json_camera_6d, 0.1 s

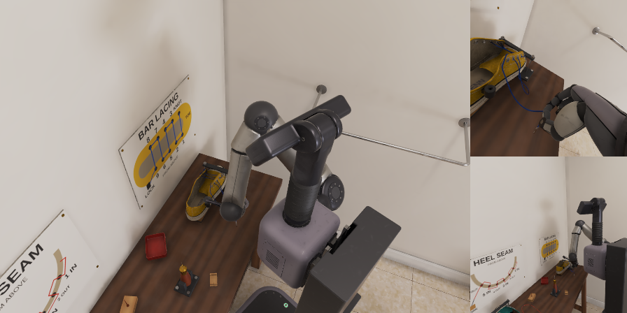R -7 194 1184, -24 56 79, 58 -57 58, 0, tips 14 35 91, 16 41 91, 6 38 53, -8 36 47. Base. Camera 1098, 0 -69 -73
{"arm": {"position": [-0.007, 0.194, 1.184], "rotation": [-0.779, -0.599, 0.186, 0.579, -0.572, 0.581], "gripper": 0.000, "thumb": [0.014, 0.035, 0.091], "index": [0.016, 0.041, 0.091], "middle": [0.006, 0.038, 0.053], "ring": [-0.008, 0.036, 0.047]}, "base": [0.000, 0.000, 0.000]}

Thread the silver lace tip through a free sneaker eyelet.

{"arm": {"position": [-0.012, 0.202, 1.206], "rotation": [-0.735, -0.656, 0.173, 0.619, -0.546, 0.564], "gripper": 0.000, "thumb": [0.019, 0.058, 0.071], "index": [0.022, 0.020, 0.070], "middle": [0.006, 0.037, 0.053], "ring": [-0.008, 0.036, 0.047]}, "base": [0.000, 0.000, 0.000]}
